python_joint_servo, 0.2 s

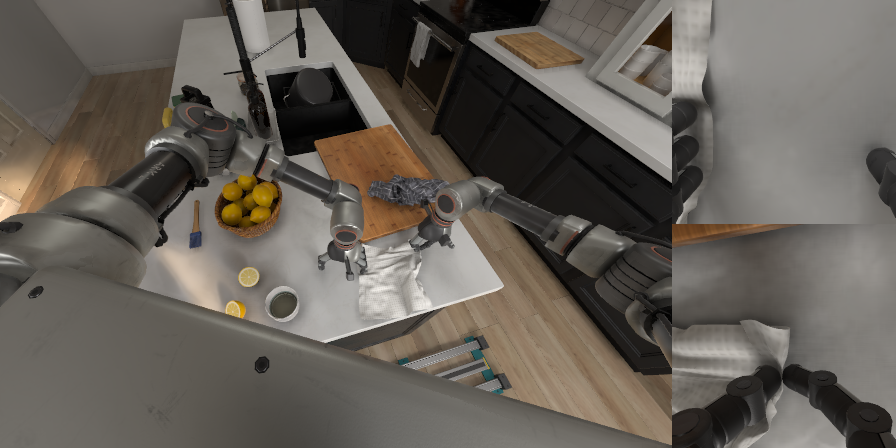R joints 62 29 -86 73 -106 72 -76, 552 -146 31, -4 8 -100, 50 -86 -9, 0, tips 0 -11 146, 23 95 135, 0 6 148, -23 99 133. L joints 78 19 -119 92 -104 60 -170, 431 82 19, -1 3 -100, -33 94 3, 107, tips 0 63 145, 23 -61 147, 0 -62 147, -23 -61 147. Torso joints 918. Base. Head 15 56. Camera 117 18 722, 54 14 -83, 26 -97 0
right.servo_j([1.074, 0.513, -1.501, 1.279, -1.852, 1.255, -1.323])
right.gripper.move(0.000)
right.move_thumb(0.000, -0.011, 0.146)
right.move_index(0.023, 0.095, 0.135)
right.move_middle(0.000, 0.006, 0.148)
right.move_ring(-0.023, 0.099, 0.133)
left.servo_j([1.363, 0.325, -2.078, 1.602, -1.819, 1.046, -2.976])
left.gripper.move(0.107)
left.move_thumb(0.000, 0.063, 0.145)
left.move_index(0.023, -0.061, 0.147)
left.move_middle(0.000, -0.062, 0.147)
left.move_ring(-0.023, -0.061, 0.147)
torso.move(0.918)
base.move(0.000, 0.000, 0.000)
head.move(0.260, 0.979)

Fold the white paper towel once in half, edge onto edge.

right.servo_j([1.091, 0.514, -1.491, 1.311, -1.830, 1.284, -1.302])
right.move_thumb(0.000, -0.006, 0.144)
right.move_middle(0.000, -0.001, 0.145)
left.servo_j([1.358, 0.309, -2.085, 1.584, -1.814, 1.063, -2.975])
left.gripper.move(0.103)
left.move_thumb(0.000, 0.062, 0.145)
left.move_index(0.023, -0.060, 0.147)
left.move_middle(0.000, -0.058, 0.147)
left.move_ring(-0.023, -0.059, 0.147)
